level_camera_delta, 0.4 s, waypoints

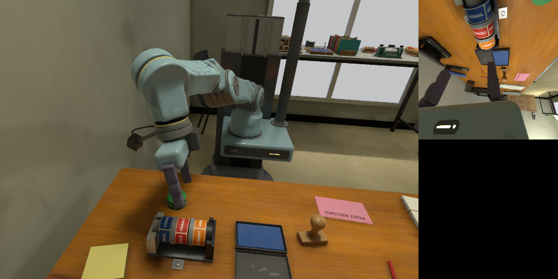R -32 302 381, 24 95 -19, 8 17 98, 72. Camera 465, 2 49 87, 100 -5 0

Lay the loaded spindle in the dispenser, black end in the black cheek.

done
